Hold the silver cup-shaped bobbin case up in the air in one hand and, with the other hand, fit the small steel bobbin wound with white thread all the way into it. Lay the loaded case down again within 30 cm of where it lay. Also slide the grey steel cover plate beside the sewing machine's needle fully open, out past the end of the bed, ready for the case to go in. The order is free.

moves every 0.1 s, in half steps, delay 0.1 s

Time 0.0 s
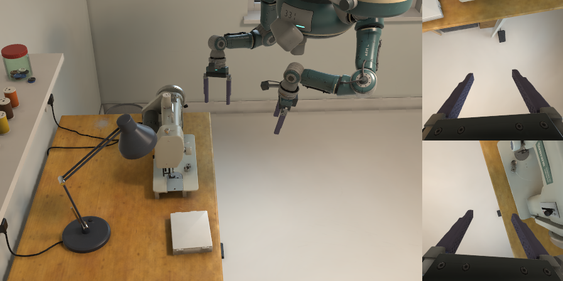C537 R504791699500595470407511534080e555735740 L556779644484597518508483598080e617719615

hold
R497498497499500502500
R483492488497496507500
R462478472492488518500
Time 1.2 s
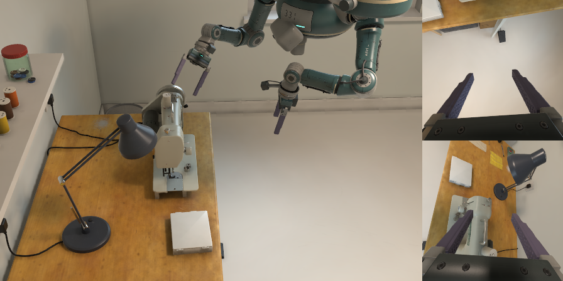C537 R470750665454562436421439498080e537734737 L556779644484597518508483598080e617719615

R504240392479454626500e420468493
R530276408495458634500e416454502
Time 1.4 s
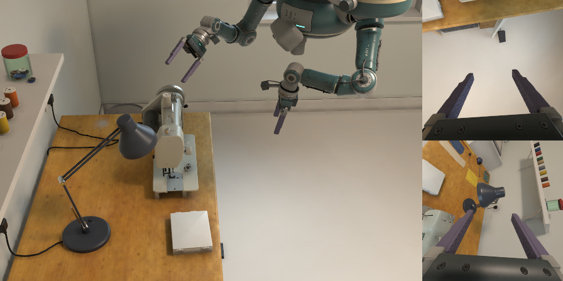C537 R466724652447534422453412494080e529731735 L556779644484597518508483598080e617719615

R544340425514470635500e419442510
R554390438524478638500e424434519
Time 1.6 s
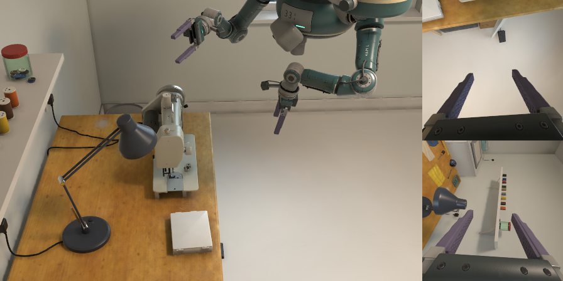C537 R468699641450506413501400493080e519727734 L556779644484597518508483598080e617719615

R561424451529480637500e430428524
R566450464530482638500e439420530
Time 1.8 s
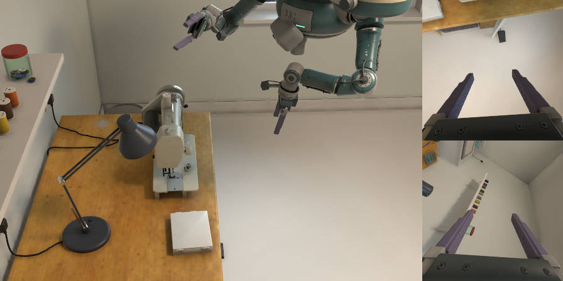C537 R474686635459490410550415487080e511720736 L556779644484597518508483598080e618719615

R564480478531482636500
R557510495532482630500
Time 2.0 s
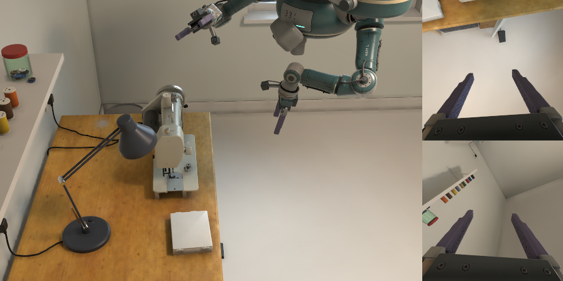C537 R481680630472482406586452484080e505712738 L556779644484597518508483598080e617719615

R544536513533482624500
R531554529532482615500
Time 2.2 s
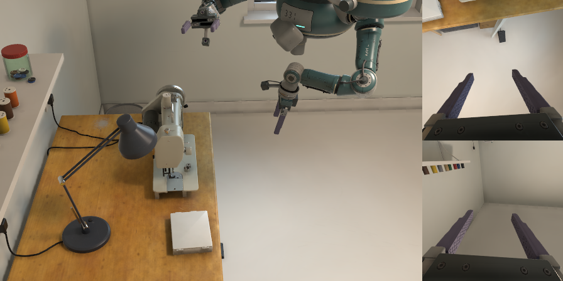C537 R488681629487483402599500487080e500703742 L556779644484597518508483598080e617719615

R515566544530482605500
R503574558531480593500
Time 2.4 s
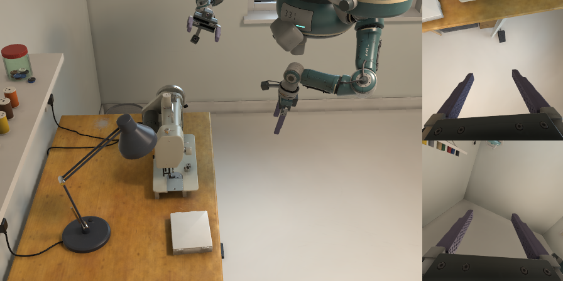C537 R491686632500491400590544496080e499694747 L556779644484597518508483598080e617719615

R493574569532482580500
R486570575529482568500
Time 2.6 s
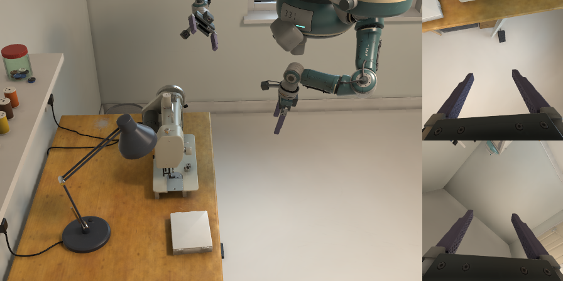C537 R492694639508504400568573508080e499688752 L556779644484597518508483598080e617719615

R486566577527482558500
R487558573524486545500
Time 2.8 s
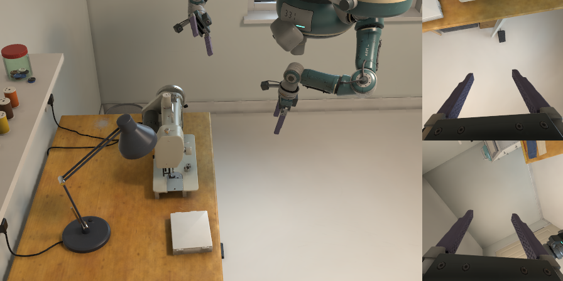C537 R490702647511517402546586520080e501683757 L556779644484597518508483598080e617719615

R488548567520488535500e519468526
R490538557516490527500e518484523 Le498502499
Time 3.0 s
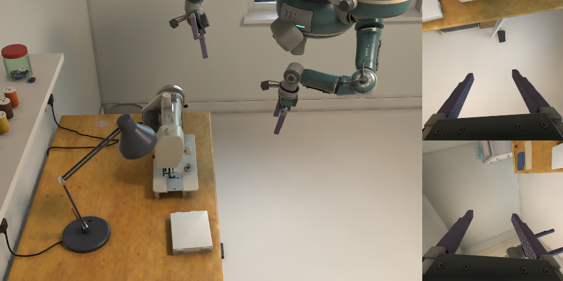C537 R489708655513528405529591530080e504678761 L556779644484597518508483598080e617719615

R494528543513492519500
R497518531509494515500
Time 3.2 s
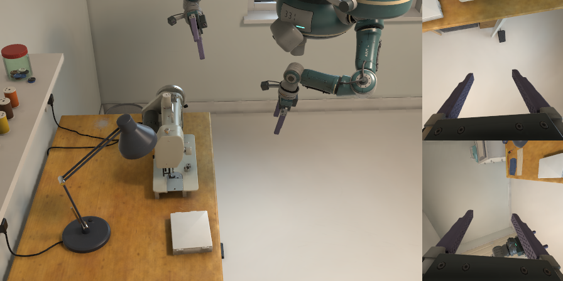C537 R487712661513535407518591536080e505676763 L556779644484597518508483598080e617720615

R499512517
hold
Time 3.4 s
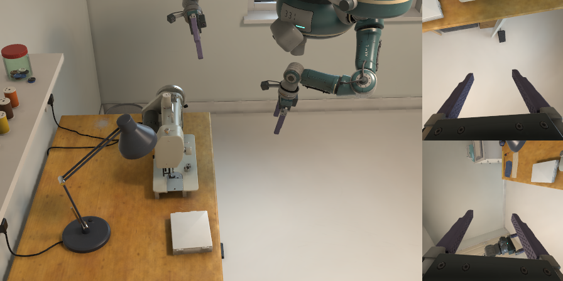C537 R487714665513538409512591540080e507675765 L556779644484597518508483598080e617720615

hold
hold
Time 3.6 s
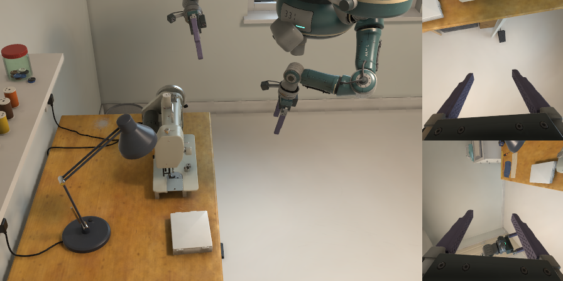C537 R487715665513539409511591540080e507675765 L556779644484597518508483598080e617720615

R495506491506502505460 L494488499500500504460
R491512481515502511460 L485472500500502511460
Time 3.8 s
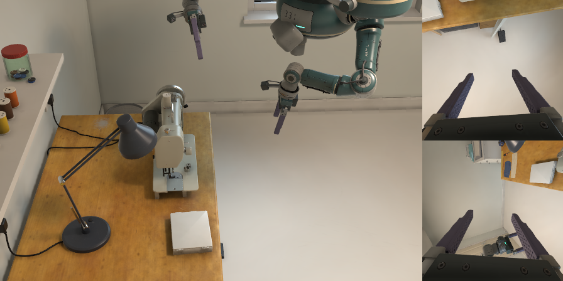C537 R487715665513540409511591541080e507675765 L556778644484597518508483598080e617720615

R491514472521502516460 L477460498499502517460
R486516468524504519500 L472452499500502520500
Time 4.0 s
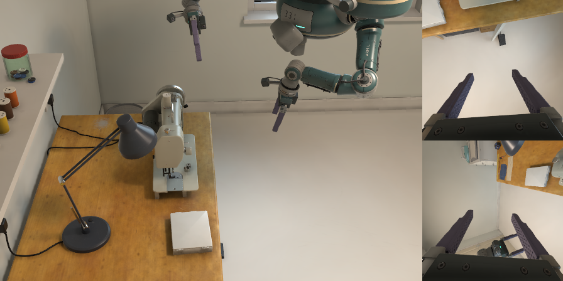C537 R486716662510546412507588547079e506676764 L553775644479596518510484598076e618719614

R482518466523506521460 L472450499502502521463
R480518465524506524460e472522459 L470448498501504522500
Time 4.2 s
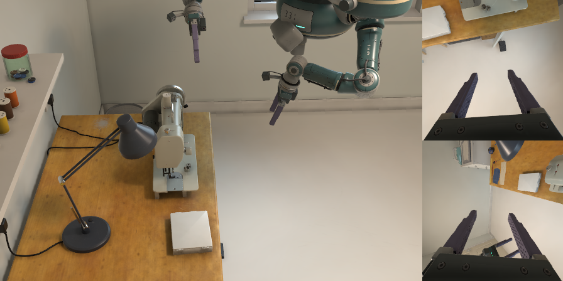C537 R484718659505554416501584554061e503678761 L550769644472594518512485598058e618718613

R480518465527506523460e470514454 L470450498501504522500
R480516467527508523460e472516446 L470448500501502522500
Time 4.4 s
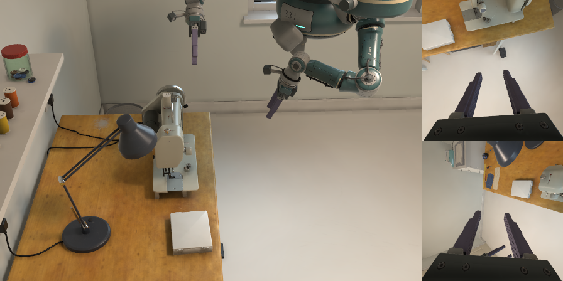C537 R483720655499562421494578562043e501681756 L547763643464592518514486598040e619717612

R480516467524508524461e474518440 L471448500499502522500
R480518467525506522500 L472446499499504522500
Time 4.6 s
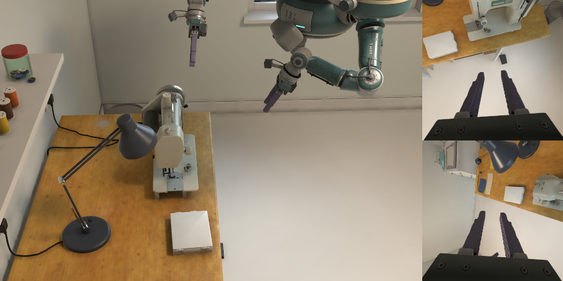C537 R481722651491569428490571569025e497682750 L544758643457588519516487598034e620716611

R480516467525506522500 L472448499502504521500
R482516468525506522500 L470448498502502521500
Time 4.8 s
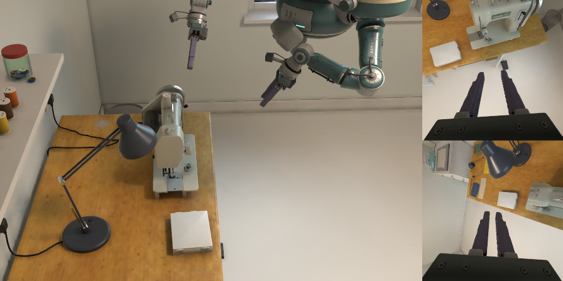C537 R478724647484574435486563576007e495684743 L541752643451585519518489598034e620715610

R482514468527506523500 L471448500499502522500
R482514468527506523500 L471448500499502522500
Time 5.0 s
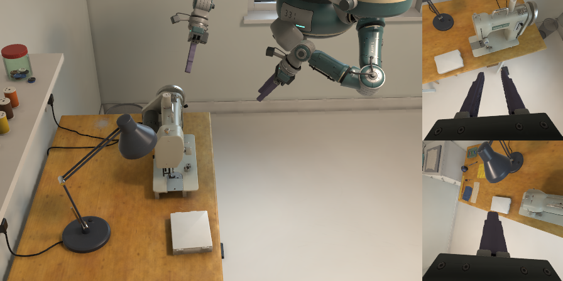C537 R477726644476578443482555582000e493685735 L538746643444581520520490597034e620714609

R482514468524506524500 L472446499501504522500
R482514468524506524500 L472446499501504522500
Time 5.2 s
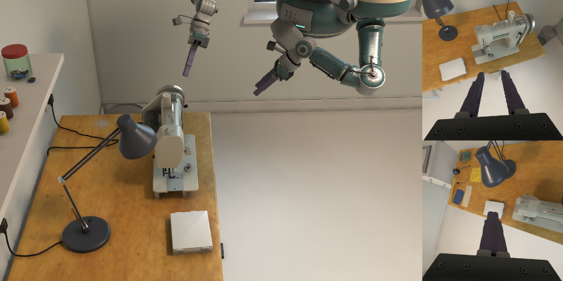C537 R475727640468581451480544587000e492686726 L535741643438576520522492597034e620713609

R484512467525506522500 L472446499501502522500
R484512467525504522500 L472446499501502522500
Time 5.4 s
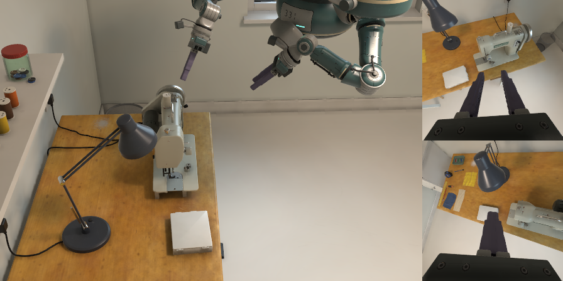C537 R473729636460582460478534591000e492686718 L532735643432571521524494597034e620712608

R483512469525504522500 L472446499500504520500
R483512469525506522500 L472448499500504520500
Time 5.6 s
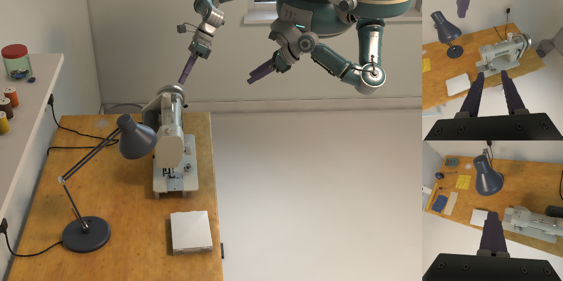C537 R471730633453582468477524595000e494686709 L529729642427565522525496597034e619712608

R485508469523506521500 L474450499502502521500
R488508473521504518500 L478456499501502518500
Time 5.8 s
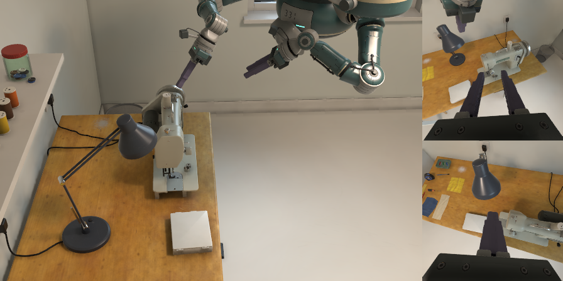C537 R469731629445580477478513597000e497685701 L526723642423560523526497596034e618711607

R489506480516502514500 L482464501500502515500
R491504485510502511500 L487476499500500511500
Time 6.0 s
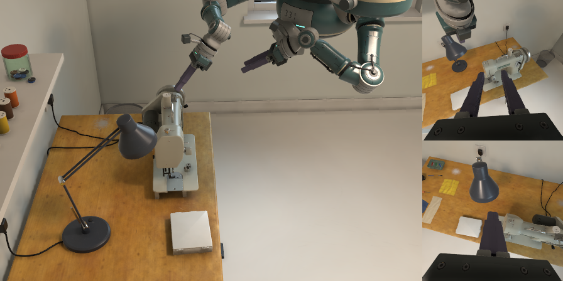C537 R468732627440578484479504598000e501685693 L524719642420555523527499596034e617710607

L494488499
hold
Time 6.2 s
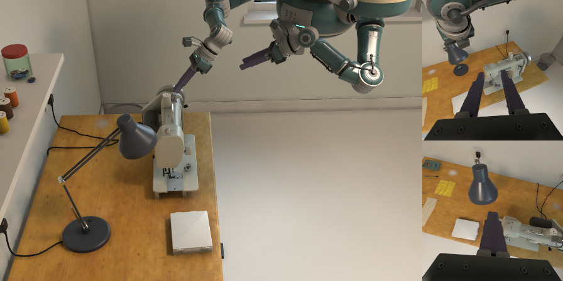C537 R467732625437577487480500598000e503685689 L523716642418552523527500596034e617710607

hold
hold
R500502500 L500502500
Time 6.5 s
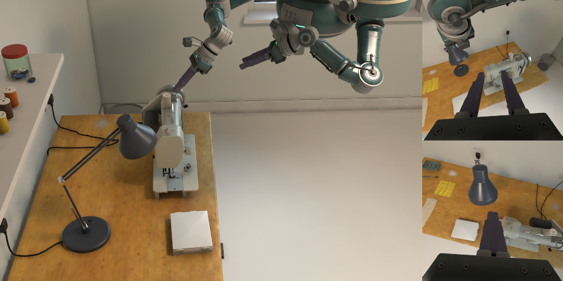C537 R467732625437576487480500598000e504685689 L523716642418552523527500596034e617710607

R500508500e501502498 L500506500e503504499
R500514500e501510498 L500512500e501512498
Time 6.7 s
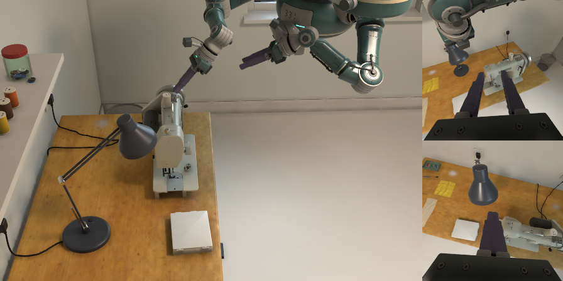C537 R467732625437576487480500598000e504685689 L522716642418552523527500596034e617710607

R500518500e501518498 L500520500e501520498
R500524500e501526498 L500526500e501526498
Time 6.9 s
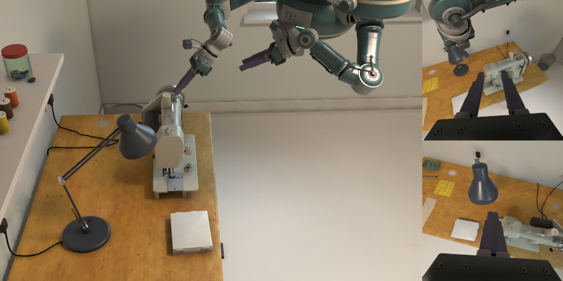C537 R467734625437577487480500598000e504686689 L522718642418552523527500596034e617712607

R500530500e501532498 L500532500e501532498
R500538500e501538498 L500538500e501538498
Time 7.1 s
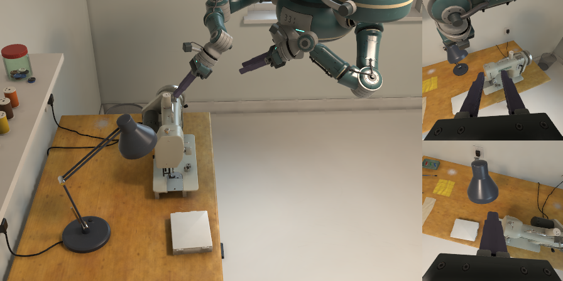C537 R467737625437577487480500598000e504688689 L522721642418552523527500596034e617714607

R500542500e501540498 L500542500e502542501
R500548500e501544498 L500548500e505546502
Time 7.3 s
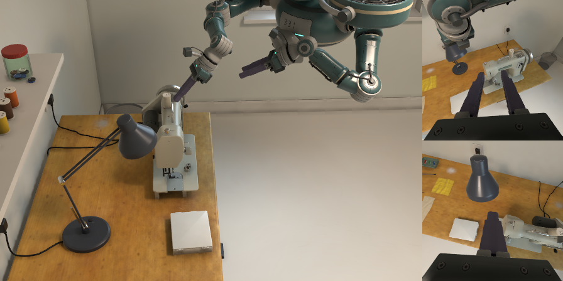C537 R467742625437577487480500598000e504692689 L522726642418552523527500596034e617718607

R500548500e501542498 L500546500e504544502
R500544500e501540498 L500542500e502542501
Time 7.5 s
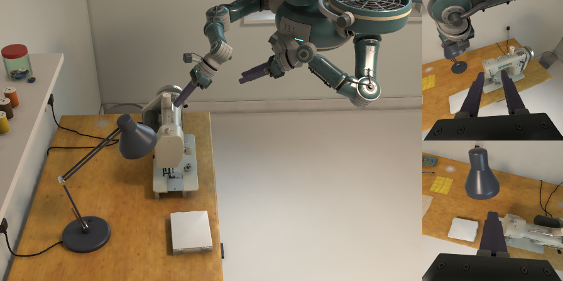C537 R467747625437576487480500598000e504697689 L523731642418552523527500596034e617723607

R500538500e500540500 L500538500e503538499
R500538500e500540500 L500540500e503538499
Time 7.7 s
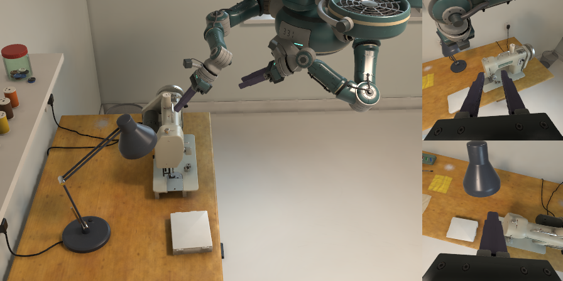C537 R467752625437576487480500598000e504701689 L522736642418552523527500596034e618728608

R500536500e500536500 L500536500e501538498
R500538500e501538498 L500538500e500540500
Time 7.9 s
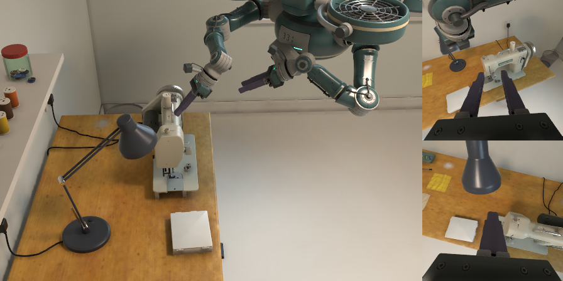C537 R467756625437576487480500598000e504706689 L523740642418552523527500596034e618732608

R500538500e501538498 L500536500e500540500
R502536501e500538500 L500536500e501538498
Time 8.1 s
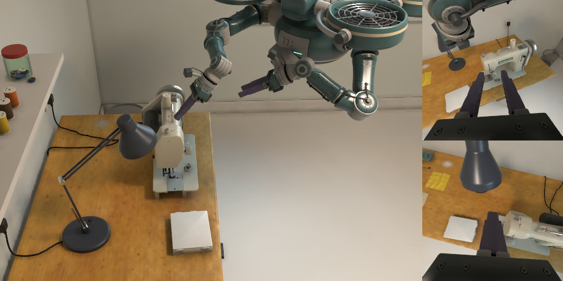C537 R467760625437576487480500598000e504710689 L523744642418552523527500596034e618736608

R500540500e500538500 L500540500e501538498
R500542500e501540498 L500540500e501540498
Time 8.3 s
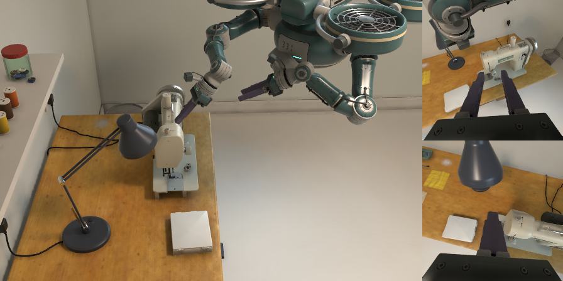C537 R467764625437576486480501598000e504714689 L523748642418552523527500596034e618740608

R500538500e501540498 L500538500e500540500
R500536500e500538500 L500538500e500540500
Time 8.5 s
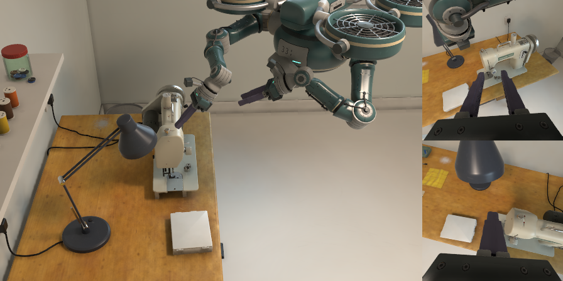C537 R467769625437577487480500598000e504718689 L523753642418552523527500596034e618744607

R500542500e500540500 L500542500e502542501
R500542500e501542498 L500542500e502542501
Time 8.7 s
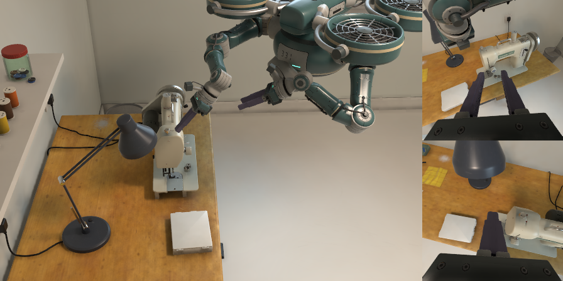C537 R467773625437577487480500598000e504723689 L523757642418552523527500596034e618749608

R500538500e501538498 L500536500e501538498
R500536500e500536500 L500534500e499536497
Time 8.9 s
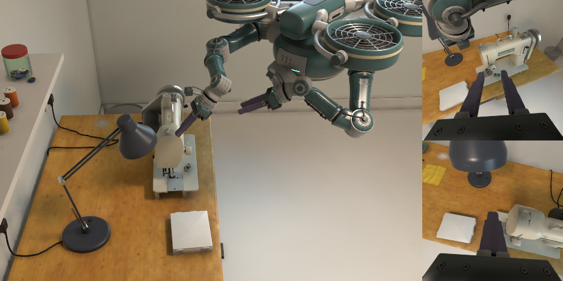C537 R467777625437576487480500598000e504727689 L523761642418552523527500596034e618753608

R500538500e500538500 L500538500e501538498
R500538500e500540500 L500540500e502540501
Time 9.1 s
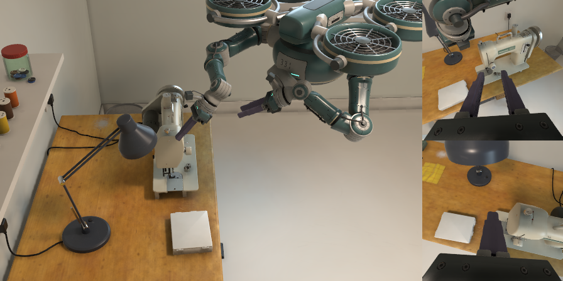C537 R467781625437577487480500598000e504731689 L523765642418552523527500596034e618757607

R500538500e501538498 L500540500e502540501
R500540500e501538498 L500540500e502540501
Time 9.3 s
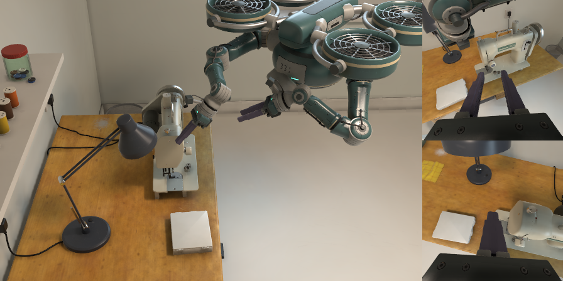C537 R467785625437576487480500598000e504735689 L523770642418552523527500596034e618762608

R500536500e500536500 L500536500e501538498
R500536500e500538500 L500536500e499536497
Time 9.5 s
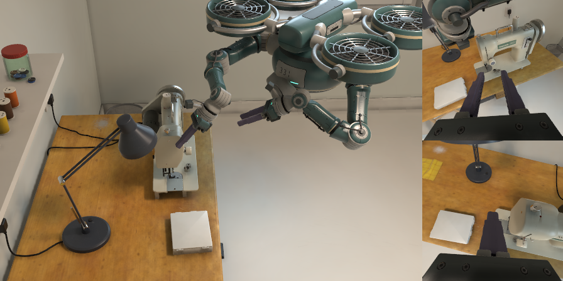C537 R467790625437576487480500598000e504740689 L523774642418552523527500596034e618766608

R500540500e500540500 L500540500e501540498
R500542500e500542500 L500540500e500542500
